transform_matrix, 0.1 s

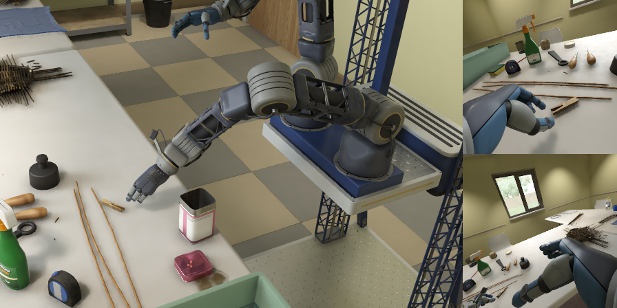R 488 -368 365, 65 63 -42, 71 -71 2, 81, tips 13 -10 103, 18 89 104, 3 90 105, -11 90 102. L 779 -99 51, 31 -44 -84, -81 -58 1, 10, tips 12 -23 105, 13 -55 106, 6 -36 62, -9 -34 55. Camera 1208 1086 1022, -44 -71 -55, -87 48 6
right matrix: 0.282 0.705 0.651 0.488 0.310 -0.709 0.634 -0.368 0.908 0.023 -0.419 0.365; gripper: 0.081; thumb: 0.013 -0.010 0.103; index: 0.018 0.089 0.104; middle: 0.003 0.090 0.105; ring: -0.011 0.090 0.102
left matrix: 0.493 -0.814 0.306 0.779 -0.684 -0.580 -0.442 -0.099 0.538 0.009 -0.843 0.051; gripper: 0.010; thumb: 0.012 -0.023 0.105; index: 0.013 -0.055 0.106; middle: 0.006 -0.036 0.062; ring: -0.009 -0.034 0.055

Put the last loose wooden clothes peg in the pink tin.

right matrix: 0.281 0.705 0.651 0.488 0.310 -0.709 0.634 -0.368 0.908 0.024 -0.418 0.365
left matrix: 0.493 -0.814 0.306 0.780 -0.684 -0.581 -0.442 -0.099 0.537 0.008 -0.843 0.050; gripper: 0.011; thumb: 0.012 -0.020 0.105; index: 0.013 -0.059 0.106
